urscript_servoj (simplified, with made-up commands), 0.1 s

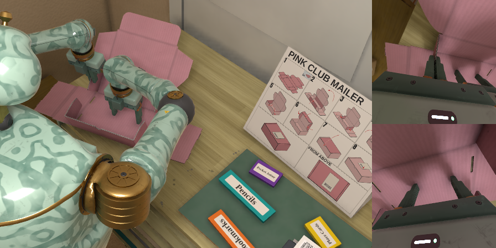R joints 80 0 -99 65 106 -90 94, 482 32 15, 0 0 -100, 0 -100 0, 80. L joints 70 32 -71 86 98 -109 86, 536 181 77, 12 1 -99, 1 -100 -1, 3. Torso joints 384. Base. Camera -289 -522 1118, 58 25 -78, 41 -91 0
right: servoj([1.3903, 0.0013, -1.7265, 1.1336, 1.8535, -1.5738, 1.6421])
right: rq_move(70)
left: servoj([1.2170, 0.5577, -1.2330, 1.5095, 1.7074, -1.9013, 1.4953])
left: rq_move(248)
set_torso([0.384])
set_base([0.000, 0.000, 0.0000])

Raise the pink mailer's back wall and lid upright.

right: servoj([1.3658, -0.0096, -1.7318, 1.0965, 1.8329, -1.5509, 1.6232])
left: servoj([1.1563, 0.6172, -1.2508, 1.6553, 1.6027, -1.8479, 1.5462])
left: rq_move(246)
set_torso([0.383])
set_base([0.000, 0.000, -0.0002])
